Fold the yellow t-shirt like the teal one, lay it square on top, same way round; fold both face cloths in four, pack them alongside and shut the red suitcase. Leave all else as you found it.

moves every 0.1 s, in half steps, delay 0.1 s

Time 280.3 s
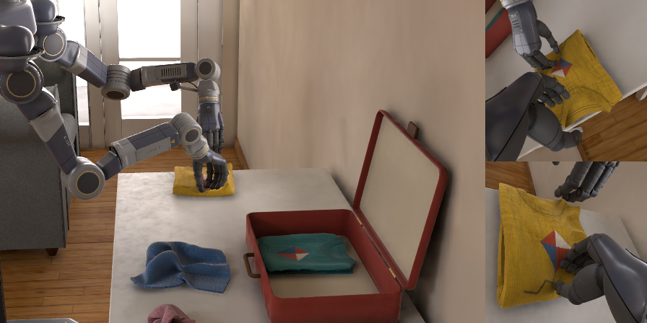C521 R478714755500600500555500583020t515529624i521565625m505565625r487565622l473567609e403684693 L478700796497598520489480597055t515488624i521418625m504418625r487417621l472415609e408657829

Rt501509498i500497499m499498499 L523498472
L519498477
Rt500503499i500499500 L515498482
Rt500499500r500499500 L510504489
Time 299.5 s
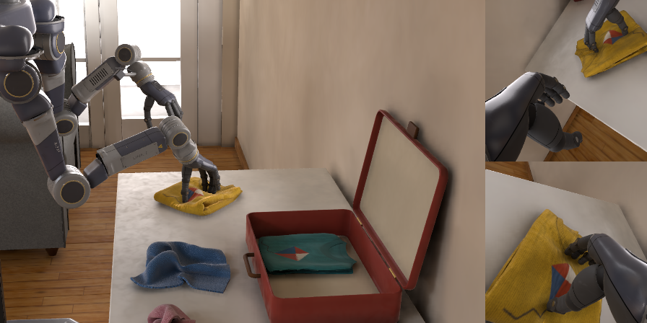C521 R472714741498600498560503580082t515500625i521596625m504597625r487592622l472593608e395688688 L443684800501600500409501540059t515491624i521416625m503416625r487416621l472413609e364684819

R495504465499522502500m500498500l500499500
R495502465499522502500r500498500
R494502464497522501500
R494504464497522501500
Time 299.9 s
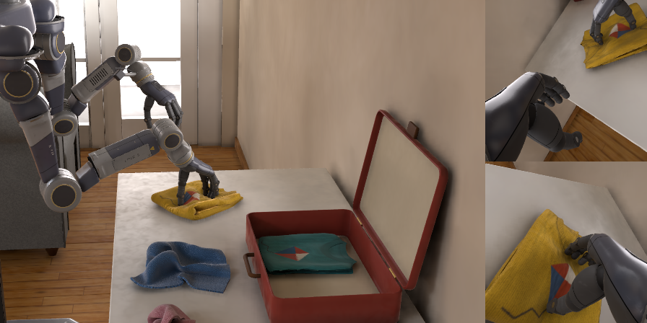C521 R471714735497600498572503569083t515498625i521596625m504596625r487591622l472591608e390690686 L443684800501600500409501540059t515491624i521416625m503416625r487416621l472413609e364684819

R495504465500520500500
R495502465500520500500
R495504465499522502500
R495502465499522502500
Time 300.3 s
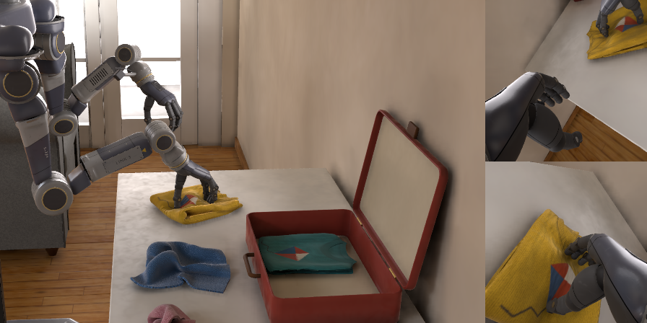C521 R470714728498600499582502557083t515499625i521596625m504596625r487591622l472591608e385691684 L443684800501600500409501540059t515491624i521416625m503416625r487416621l472413609e364684819

R495502465497522501500
R495502465497522501500
R495504465499522502500
R494504464499522502500
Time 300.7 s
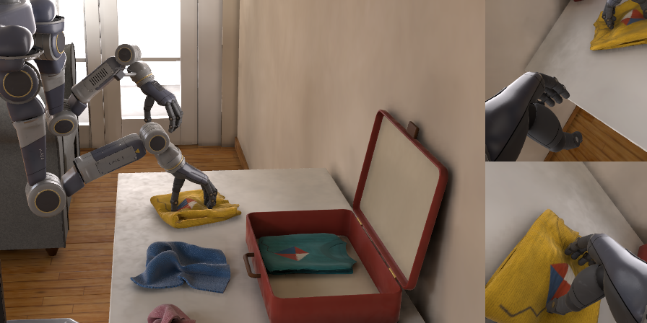C521 R469714721497600499590503544082t515499625i521596625m504596625r487590622l472591608e381692683 L443684800501600500409501540059t515491624i521416625m503416625r487416621l472413609e364684819

R495502465499520502500
R495502465499520502500
R495504465499522502500
R495504465499522502500
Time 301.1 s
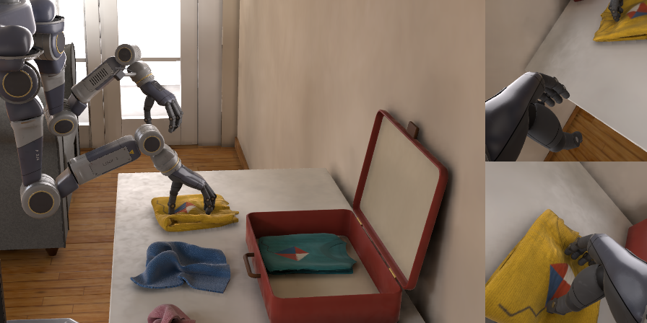C521 R469714713497600500596503528082t515499625i521596625m504596625r487590622l472591608e377692682 L443684800501600500409501540059t515491624i521416625m503416625r487416621l472413609e364684819

R495502465499522502500
R495502466499520502500
R495504471499518502500
R497504478499514502500
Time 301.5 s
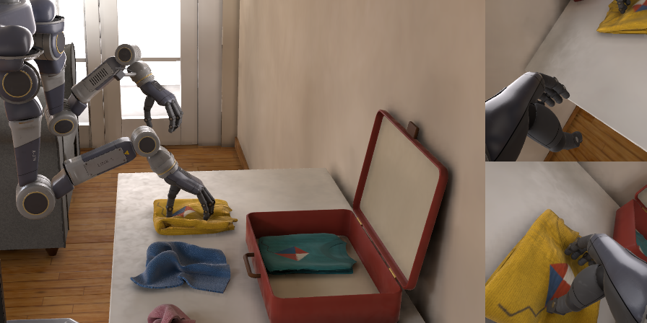C521 R468714707497600500599503513082t515499625i521596625m504596625r487590622l472591608e375692681 L443684800501600500409501540059t515491624i521416625m503416625r487416621l472413609e364684819

R497502484499508502500
R497502490499504502500
hold
hold
